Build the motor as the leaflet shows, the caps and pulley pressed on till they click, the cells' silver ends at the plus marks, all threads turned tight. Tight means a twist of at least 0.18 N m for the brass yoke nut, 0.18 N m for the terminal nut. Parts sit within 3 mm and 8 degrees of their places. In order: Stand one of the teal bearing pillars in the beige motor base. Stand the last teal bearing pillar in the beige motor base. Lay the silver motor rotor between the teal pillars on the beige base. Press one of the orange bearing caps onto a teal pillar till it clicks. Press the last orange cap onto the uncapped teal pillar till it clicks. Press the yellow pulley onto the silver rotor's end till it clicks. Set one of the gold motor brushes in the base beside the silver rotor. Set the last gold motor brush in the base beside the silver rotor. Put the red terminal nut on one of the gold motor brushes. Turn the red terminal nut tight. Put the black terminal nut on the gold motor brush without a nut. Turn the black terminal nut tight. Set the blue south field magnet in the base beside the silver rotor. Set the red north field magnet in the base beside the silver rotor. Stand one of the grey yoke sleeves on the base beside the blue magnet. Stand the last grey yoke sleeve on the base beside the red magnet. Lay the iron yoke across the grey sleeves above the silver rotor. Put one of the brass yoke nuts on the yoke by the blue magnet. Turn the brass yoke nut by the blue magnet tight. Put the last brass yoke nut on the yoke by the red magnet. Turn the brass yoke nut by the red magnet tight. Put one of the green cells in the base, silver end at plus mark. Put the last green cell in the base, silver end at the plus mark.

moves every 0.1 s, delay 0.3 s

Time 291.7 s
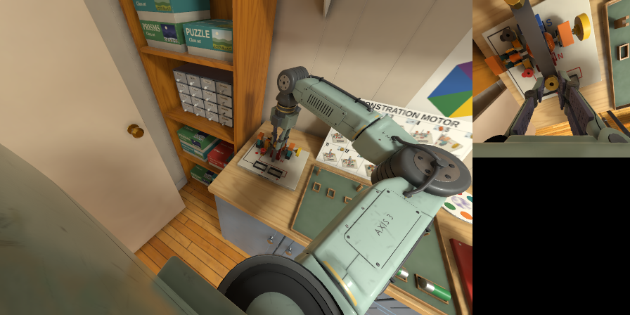C546 R541607373500600500541500409023e579558292

R500500500500556500500
R499500500500555500500e498490498
R499499500500554500500e497488498
R499499500500555500500
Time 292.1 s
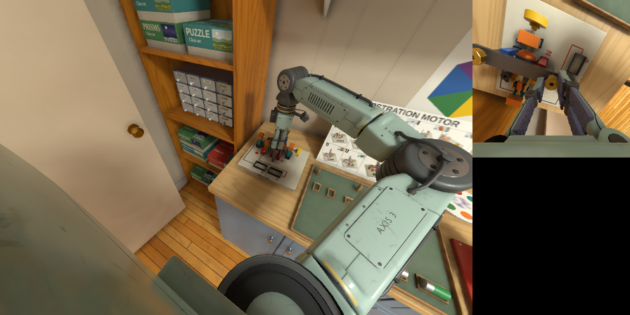C546 R541607373500600500450500414023e578554291

R499499500500555500500e496488499
R499499500500555500500e498494499
R499499500500556500500
R499499500500555500500
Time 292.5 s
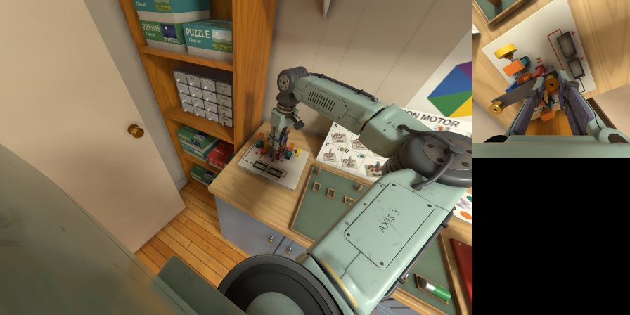C546 R541607373500600500405500467023e577549290

R499499500500556500500e500501501
R499499500500555500500
R499499500500556500500
R499499501500555500500e500502501
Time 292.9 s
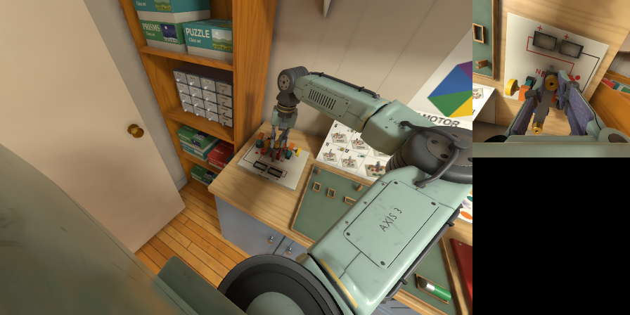C546 R541607373500600500412500548023e577548290

R499499501500555500500
R499499501500551500500
R500500500500493500500e500501500
hold
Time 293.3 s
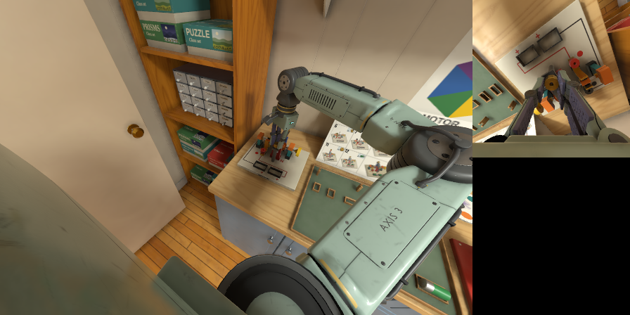C546 R541607373500600500477500597023e577548290

hold
hold
hold
R500500501501505500500
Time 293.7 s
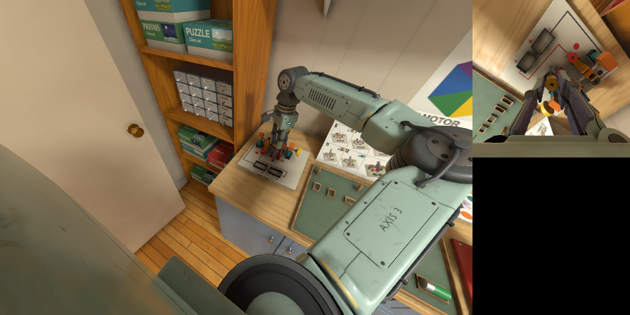C546 R541607372500600499481501598023e577548290

R500500501501510500500
R500500501501512500500
R500500501501512500500
R500500501501508500500
